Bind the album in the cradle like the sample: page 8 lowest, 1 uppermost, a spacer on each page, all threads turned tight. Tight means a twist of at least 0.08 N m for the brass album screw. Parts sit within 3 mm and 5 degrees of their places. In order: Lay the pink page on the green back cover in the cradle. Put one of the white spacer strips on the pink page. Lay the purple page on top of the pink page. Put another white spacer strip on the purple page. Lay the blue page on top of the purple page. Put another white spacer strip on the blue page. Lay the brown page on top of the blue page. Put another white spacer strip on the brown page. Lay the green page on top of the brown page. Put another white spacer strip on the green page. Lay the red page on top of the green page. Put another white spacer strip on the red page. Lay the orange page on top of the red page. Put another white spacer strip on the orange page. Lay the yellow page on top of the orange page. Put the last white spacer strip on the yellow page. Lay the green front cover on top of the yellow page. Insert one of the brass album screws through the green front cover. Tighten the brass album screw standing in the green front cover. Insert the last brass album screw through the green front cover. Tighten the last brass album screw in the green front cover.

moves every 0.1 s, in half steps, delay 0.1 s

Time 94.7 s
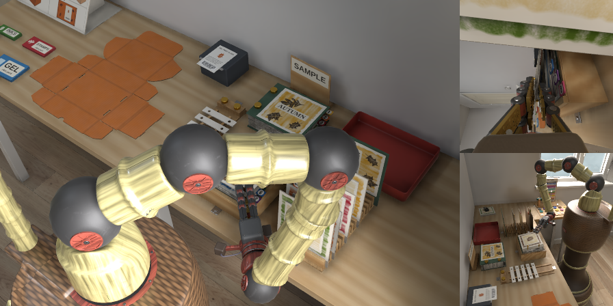C549 R487800474489508599509599493008e525696410

R515496461
R516494453
R512494449
R505488451498500499500
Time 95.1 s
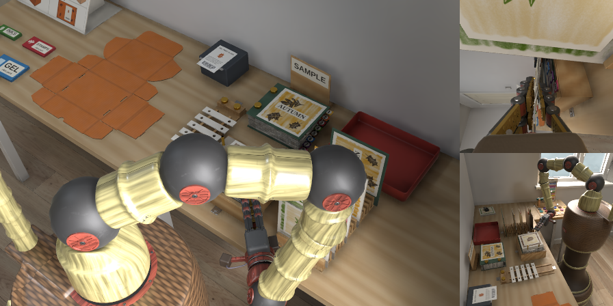C549 R491800465489508599509599493008e526695399

R495458478487494494500
R488426508476488488500
R481414528471486485500
R477422533469488484540
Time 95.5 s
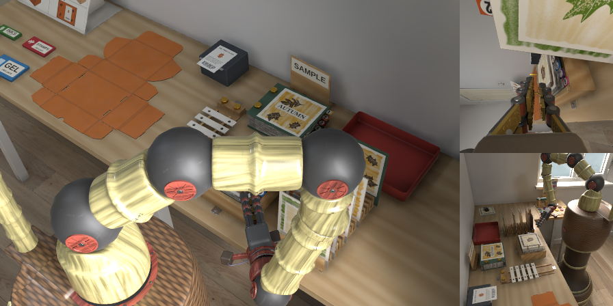C549 R490789462485520597515597482008e523679394

R475432539471488485540
R471444546472486484540
R462460560471486485540
R454472572471486485540
